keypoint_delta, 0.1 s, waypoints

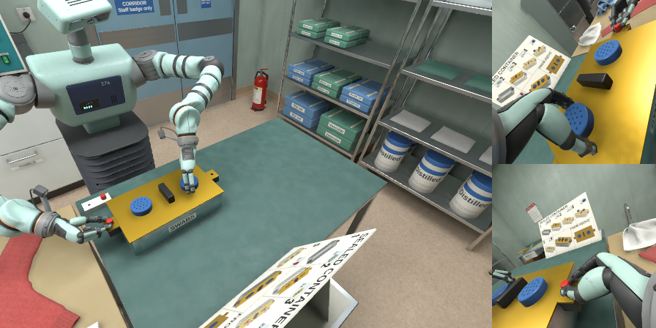R -333 590 422, 75 31 59, 60 6 -80, 3, tips 15 28 105, 14 48 106, 5 38 53. L -146 588 591, 1 100 -1, -25 1 97, 67, tips 13 1 105, 18 -79 105, 4 -79 105. Base. Camera 1517, 4 65 76, 100 -6 0

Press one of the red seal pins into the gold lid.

R501509501502501496497501503t502536482i507466480m500500500 L501503500499500499498500499t500500500i500500500m501500500 B499500500
